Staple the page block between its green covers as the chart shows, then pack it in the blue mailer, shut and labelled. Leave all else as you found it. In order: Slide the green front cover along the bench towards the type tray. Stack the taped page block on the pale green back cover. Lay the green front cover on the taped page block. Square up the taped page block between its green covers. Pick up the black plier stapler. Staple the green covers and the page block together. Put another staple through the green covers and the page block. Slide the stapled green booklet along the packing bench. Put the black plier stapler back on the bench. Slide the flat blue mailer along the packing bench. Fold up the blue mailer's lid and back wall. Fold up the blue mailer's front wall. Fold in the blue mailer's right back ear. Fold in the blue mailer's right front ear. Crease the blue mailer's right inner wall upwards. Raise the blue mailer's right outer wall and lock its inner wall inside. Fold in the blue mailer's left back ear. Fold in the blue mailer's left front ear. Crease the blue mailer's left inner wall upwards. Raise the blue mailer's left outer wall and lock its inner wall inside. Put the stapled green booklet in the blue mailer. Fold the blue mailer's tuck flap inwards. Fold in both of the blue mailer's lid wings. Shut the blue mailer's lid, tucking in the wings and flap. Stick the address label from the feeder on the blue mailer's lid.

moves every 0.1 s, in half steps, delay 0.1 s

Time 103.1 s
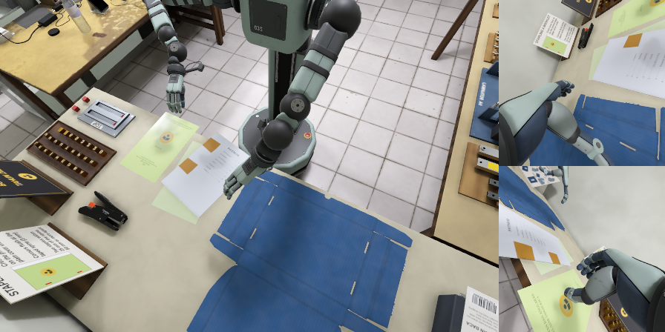C561 R420672411497590456494456411037t513514604i518564605m503565605r490565602e393627518 L487664328508600503590491544081t513531589i518390590m503389591r489389588e544588392

R467480505
hold
hold
hold
hold
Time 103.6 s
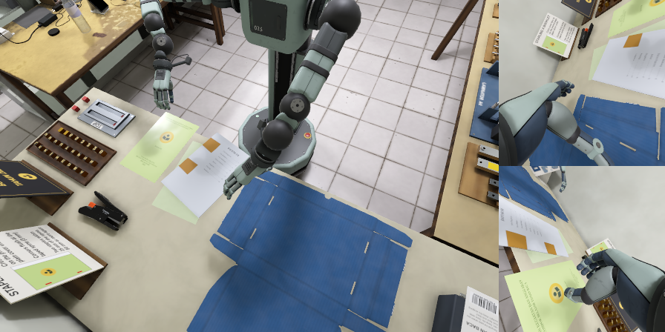C561 R413669412497594465493465407037t513514604i518564605m503565605r490565602e393622518 L487664328508600503590491544081t513531589i518390590m503389591r489389588e544588392

hold
R504502501
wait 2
R504498501
hold
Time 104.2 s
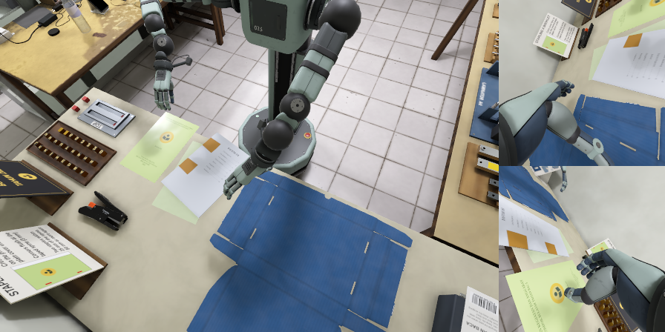C561 R413670412497594465493465406037t513514604i518564605m503565605r490565602e393622518 L487664328508600503590491544081t513531589i518390590m503389591r489389588e544588392

B501500500
B507500500
B518501500
B531501501
